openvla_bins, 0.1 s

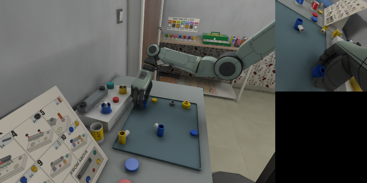R 26 57 844, -4 87 49, -55 39 -74, 36, tips 20 28 149, 31 83 150, 8 83 150, -13 48 78. Base. Camera 1291, 4 -87 -49

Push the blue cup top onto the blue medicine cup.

126 119 121 128 131 130 46 128 128 128 128 128 128 128 128 128 128 128 127 128 128 128
